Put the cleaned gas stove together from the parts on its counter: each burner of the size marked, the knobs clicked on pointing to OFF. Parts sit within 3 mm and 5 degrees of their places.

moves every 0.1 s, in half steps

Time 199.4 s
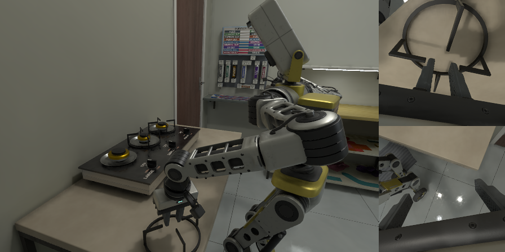C518 R617571569454588489477500597110e694550533 L488614373489597523410500457026e556533338

L499504498
L503500501
L503500501
hold
hold
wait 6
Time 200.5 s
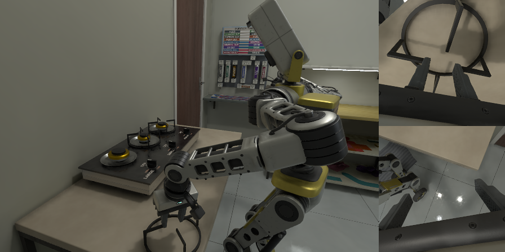C518 R617571569454588489477500597110e694550533 L488614373489597523410500457040e556533338

L500476500
L497448502e514494500
L483424511e501490502
L467410523e482490502
L450414536e453496504
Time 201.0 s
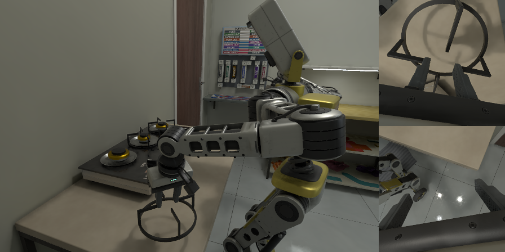C518 R617571569454588489477500597110e694551533 L484599375489597523410500457040e556530338

L436428548e429500507
L426440556e416500513
L422448561e409504520
L421458566e404512528
L421464569e404516535
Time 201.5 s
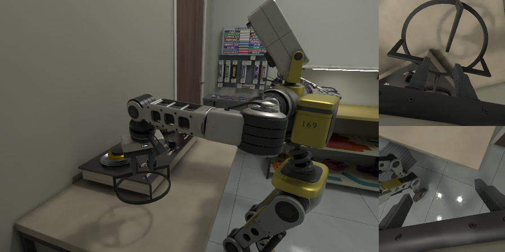C518 R617571569454588489477500597110e694551533 L462582393490597523410501457040e533532342

L423470572e403518545
L422472575e404522554
L426478578
L429482583
L434488587
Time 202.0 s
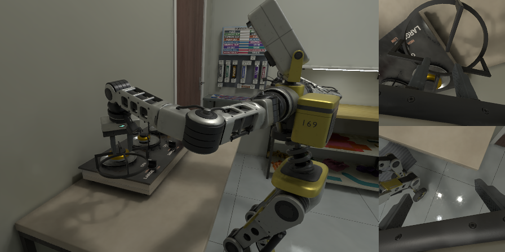C518 R617571569454588489477500597110e694550533 L441576415490597523410501457040e507538358

L436490590
L441494594
L449500599499502503500
L458508602
L465514602
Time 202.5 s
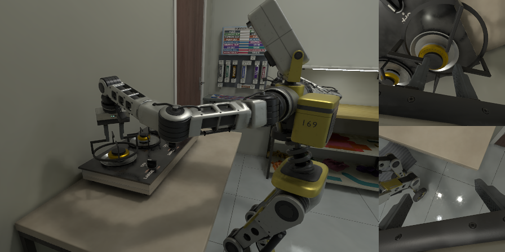C518 R617571569454588489477500597110e694550533 L427577442490597523410501457040e489542384

L475530596
L485546585
L493554552
L496552517
L499532498
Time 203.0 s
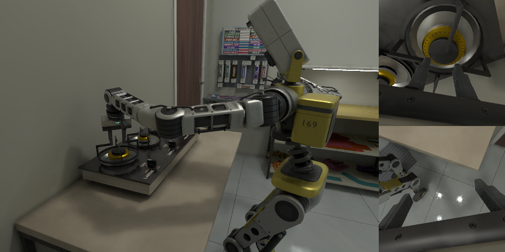C518 R617571569454588489477500597110e694550533 L424590457490597523410500457040e485546399

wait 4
L500498500
hold
hold
L500502500
L500504500
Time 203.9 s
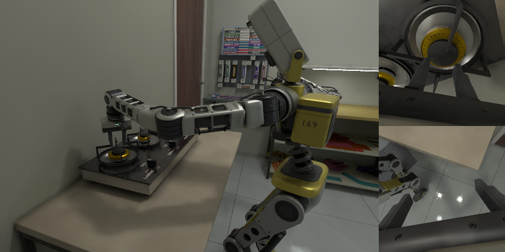C518 R617571569454588489477500597110e694550533 L424591457489597523410500457040e485546399

L500508500
L500510500
L502510499
L502508499
L500508500
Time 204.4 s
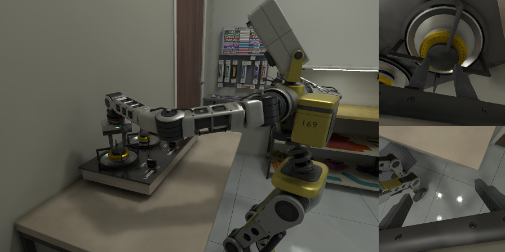C518 R617571569454588489477500597110e694550533 L424594457489597523410500457040e486547399

L500508500
L500506500
hold
hold
L502498499500500500490
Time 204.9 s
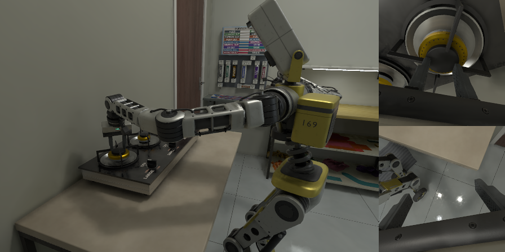C518 R617571569454588489477500597110e694550533 L424595457489597523410500457040e486548399

L502498499500500500490
L500498500500500500491
L500500500500500500496
L500502500
hold
hold
